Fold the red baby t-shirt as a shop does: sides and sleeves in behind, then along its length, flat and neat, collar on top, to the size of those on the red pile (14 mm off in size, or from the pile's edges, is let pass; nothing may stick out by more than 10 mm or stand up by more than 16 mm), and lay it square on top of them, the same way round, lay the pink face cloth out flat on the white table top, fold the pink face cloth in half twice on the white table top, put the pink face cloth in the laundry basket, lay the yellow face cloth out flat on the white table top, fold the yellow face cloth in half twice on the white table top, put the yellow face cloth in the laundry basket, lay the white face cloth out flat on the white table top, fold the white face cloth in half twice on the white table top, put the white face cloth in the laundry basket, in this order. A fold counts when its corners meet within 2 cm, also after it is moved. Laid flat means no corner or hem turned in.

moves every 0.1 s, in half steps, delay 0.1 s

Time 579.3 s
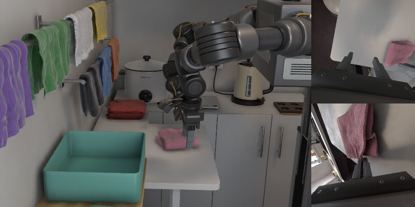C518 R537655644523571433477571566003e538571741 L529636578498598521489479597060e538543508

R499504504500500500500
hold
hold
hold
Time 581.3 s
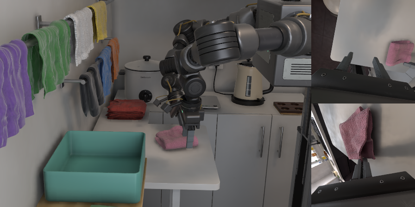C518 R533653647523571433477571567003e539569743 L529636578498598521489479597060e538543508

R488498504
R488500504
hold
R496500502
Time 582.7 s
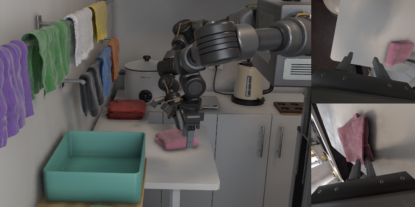C518 R530654648523571433477571567020e538568741 L529636578498598521489479597060e538543508

R502494497
R499496502
R496496509
R494498515
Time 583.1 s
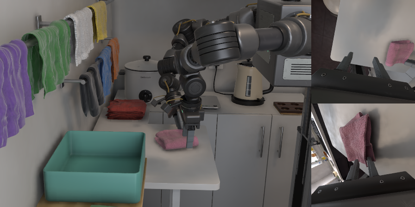C518 R530653648523571433477571567024e537568741 L529636578498598521489479597060e538543508

R494500520
R492500521
R492500521
R492498521
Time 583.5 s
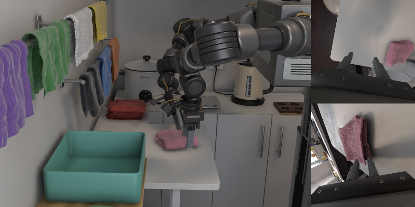C518 R529653651523571433477571567024e538567743 L529636578498598521489479597060e538543508

R488492524502500501500
R479482527503500502500
R473476528506500502500
R473474528506498502500
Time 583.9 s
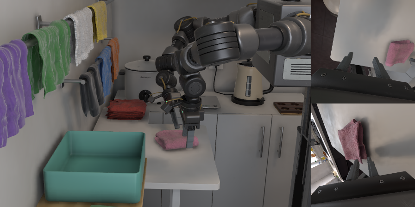C518 R527651656523572434476570568024e539564746 L529636578498598521489479597060e538543508

R475476529
R475476526503500502500
R485486519
hold
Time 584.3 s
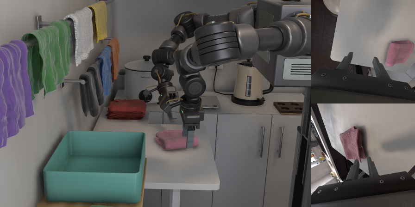C518 R521646661522574436475567570024e539559747 L529636578498598521489479597060e538543508

hold
hold
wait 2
R492504487500500500503
R485510475498500499505
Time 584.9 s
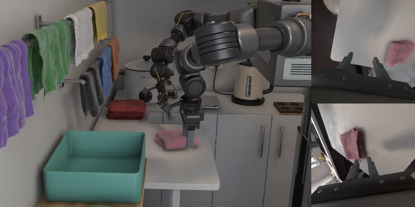C518 R520646662522574437475567570024e539558748 L529636578498598521489479597060e538543508

R481514465497500498500
R481514465497500498500
R480514466497500498500
R481516467496500499505
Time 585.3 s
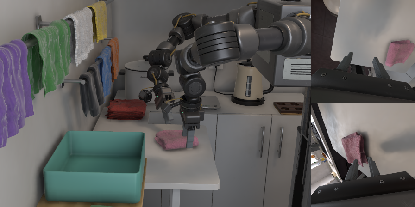C518 R517648656523573436476568569029e536561742 L529636578498598521489479597060e538543508

R481516467
R483514469497500501500
R491508472498500499500
R501506474
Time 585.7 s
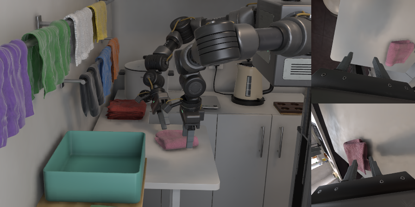C518 R514651650523571434476570567034e534565736 L529636578498598521489479597060e538543508

R507502476
R509502477
R506500480
R506498480
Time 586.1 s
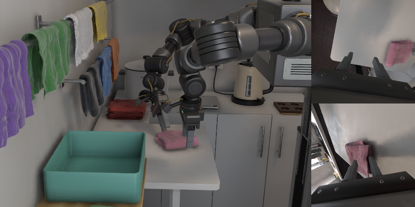C518 R514652645524571434477570567034e533566733 L529636578498598521489479597060e538543508

R508496481
R508496481500500500492
R504498491
R500502500500500500484
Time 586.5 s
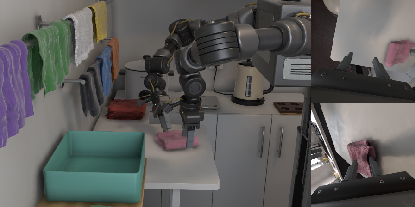C518 R515651641524571434477570567034e532567731 L529636578498598521489479597060e538543508

R497504508
R499506509500500500489
R497506508
R498508506500500500495
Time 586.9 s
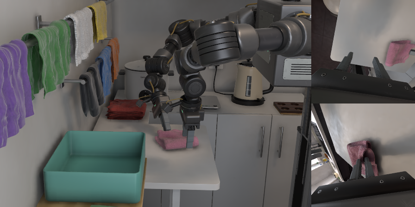C518 R515652642524571434477570567008e532567731 L529636578498598521489479597060e538543508

R498506506
R499506504
R499504504
hold
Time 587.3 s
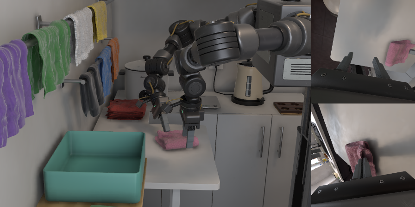C518 R515653643524571434477570567002e533568731 L529636578498598521489479597060e538543508

hold
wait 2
R496498499e498492496
R493498500
R491496499
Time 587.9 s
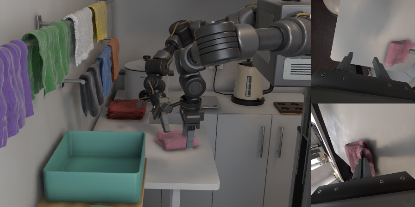C518 R515653643524571434477570567002e532568731 L529636578498598521489479597060e538543508

R491498499
R490498498
R491498499
R491498499
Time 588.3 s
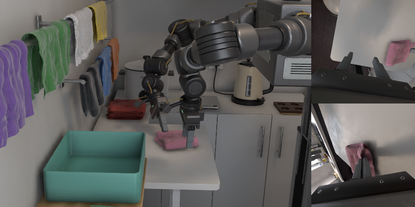C518 R513653643524571434477570567002e532567730 L529636578498598521489479597060e538543508

R491496499
R491498499497500501500
R491498499
hold
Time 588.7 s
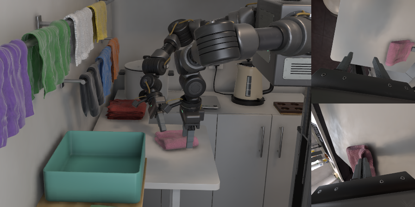C518 R511652643524571433477571567002e531567729 L529636578498598521489479597060e538542508

R497498501
hold
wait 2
R497500501
R494500501
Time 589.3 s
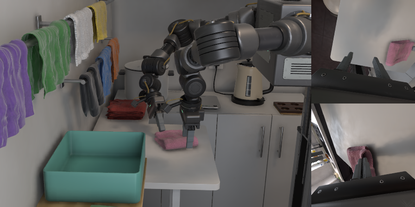C518 R510652643523570433476571566002e531567729 L529636578498598521489479597060e538542508

R493502500
R493502500
R492502502
R492500502
